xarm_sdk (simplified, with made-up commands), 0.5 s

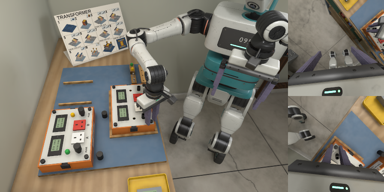R 508 -247 81, -1 0 -100, 91 -42 -1, 26. L 440 22 293, 0 0 -100, 0 -100 0, 128. Base. Camera 1001 -63 771, -63 -29 -72, -45 89 4
right.set_servo_cartesian([508.3, -247.1, 81.4, -179.7, 0.3, 65.0])
right.set_gripper_position(173)
left.set_servo_cartesian([439.6, 21.7, 293.4, 180.0, -0.1, 0.1])
left.set_gripper_position(850)
base.move(0.0, 0.0, 0.0)

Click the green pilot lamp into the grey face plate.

right.set_servo_cartesian([473.8, -275.3, 127.9, -179.9, 0.1, 66.4])
right.set_gripper_position(266)
left.set_servo_cartesian([439.6, 21.7, 293.3, 180.0, -0.1, 0.1])
base.move(0.2, 0.0, 0.0)
